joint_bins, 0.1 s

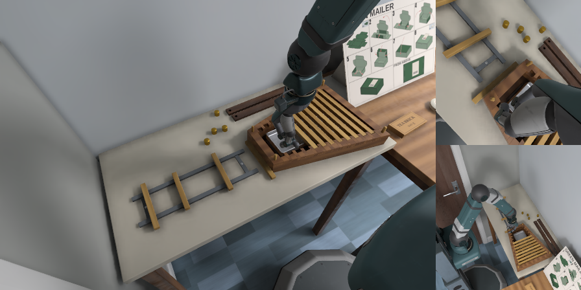R joints -3 30 127 22 2, 404 37 96, -59 -1 -81, 81 2 -59, 0, tips 34 62 107, 20 42 64, 5 48 119. Torso joints 686. Base. Camera 142 357 594, 58 -25 -78, -49 -87 -9

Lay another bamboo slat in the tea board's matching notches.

121 127 130 128 132 0 128 128 128 128 128 128 128 128 128 128 128 128 128
